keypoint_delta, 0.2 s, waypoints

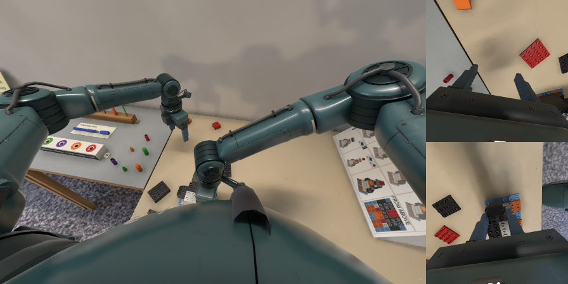R -9 490 191, 0 100 0, -22 0 -98, 39. L -140 472 448, 0 100 -1, 71 -1 -70, 81. Base. Head 10 50. Camera 562, 0 76 64, 100 0 0

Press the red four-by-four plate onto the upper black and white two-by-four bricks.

R500500500502500507499500493 L500500500 B500500500
